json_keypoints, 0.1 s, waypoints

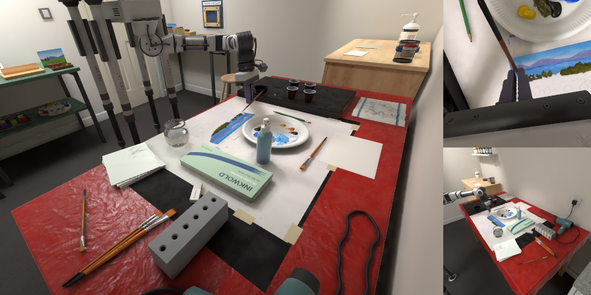R 769 75 72, 15 0 -99, 8 -100 2, 5. Base. Camera 1239 -641 417, -55 61 -56, 76 64 -4
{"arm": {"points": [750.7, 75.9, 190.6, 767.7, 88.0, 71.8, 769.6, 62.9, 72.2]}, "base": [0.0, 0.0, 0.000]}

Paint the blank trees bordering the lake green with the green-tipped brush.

{"arm": {"points": [755.0, 76.0, 188.8, 773.0, 85.8, 70.2, 774.5, 65.8, 70.4]}, "base": [0.5, 0.0, 0.000]}
